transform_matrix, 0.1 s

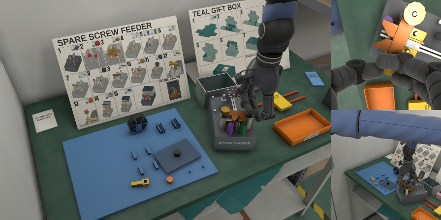R 536 -418 137, 0 1 -100, 89 -46 -1, 0, tips 0 -15 157, 15 -4 155, -15 19 163. Base. Camera 268 198 734, 52 -51 -69, -69 -72 0
matrix: 0.464 0.886 -0.002 0.536 0.886 -0.464 0.008 -0.418 0.006 -0.006 -1.000 0.137; gripper: 0.000; thumb: 0.000 -0.015 0.157; index: 0.015 -0.004 0.155; middle: -0.015 0.019 0.163
base: 0.000 0.000 0.000

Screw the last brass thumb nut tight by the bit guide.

matrix: 0.479 0.878 -0.002 0.538 0.878 -0.479 0.000 -0.418 -0.001 -0.001 -1.000 0.135; gripper: 0.003; thumb: 0.000 -0.017 0.157; index: 0.015 -0.001 0.155; middle: -0.015 0.021 0.163
